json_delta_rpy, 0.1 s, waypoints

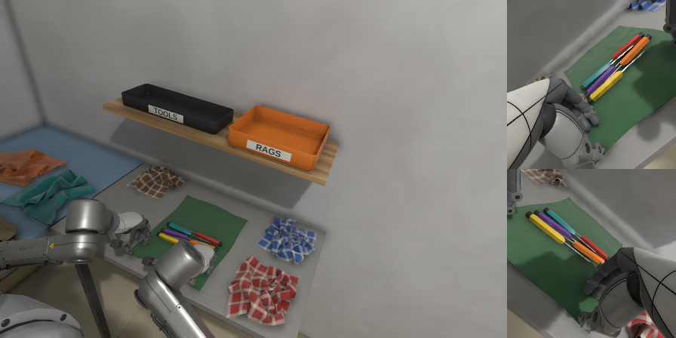R 488 -99 26, 2 0 -100, 99 10 2, 28, tips 15 29 134, 25 72 135, 7 73 135, -11 73 131. L 491 111 26, 2 0 -100, -99 11 -2, 28, tips 15 -29 134, 25 -73 136, 6 -73 135, -12 -73 132. Base. Camera 62 -352 752, 78 25 -57, 38 -91 13

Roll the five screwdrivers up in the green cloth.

{"right": {"position": {"x": 0.0, "y": -0.4, "z": -7.1}, "rotation": {"roll": 0.1, "pitch": 0.0, "yaw": 0.0}, "grip": 0.26, "thumb": {"thumb_x": 0.1, "thumb_y": 0.0, "thumb_z": -0.8}, "index": {"index_x": 0.0, "index_y": 0.3, "index_z": 1.0}, "middle": {"middle_x": 0.0, "middle_y": -0.7, "middle_z": -0.1}, "ring": {"ring_x": 0.0, "ring_y": 0.1, "ring_z": 0.0}}, "left": {"position": {"x": 1.3, "y": -0.2, "z": -7.2}, "rotation": {"roll": 0.0, "pitch": -0.1, "yaw": 0.0}, "thumb": {"thumb_x": -0.4, "thumb_y": -0.3, "thumb_z": -0.2}, "index": {"index_x": 0.0, "index_y": -0.1, "index_z": 0.0}, "ring": {"ring_x": 0.0, "ring_y": 0.1, "ring_z": 0.0}}, "base": {"forward": 0.0, "left": 0.4, "turn_left": 0.0}}
